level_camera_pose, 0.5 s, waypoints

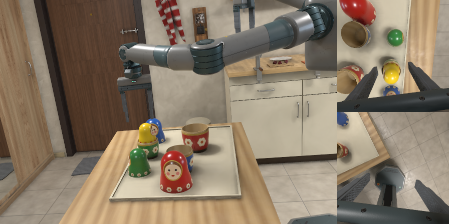R 360 150 1672, 0 100 0, 65 0 76, 128. L -158 397 1283, 0 100 0, -100 0 -6, 86. Base. Camera 1461, -3 29 96, 99 11 0
R590537668500600500565500576128 L460599571500600500400500494086 B500500500

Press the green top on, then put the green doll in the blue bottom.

L456615550500600500400500494086
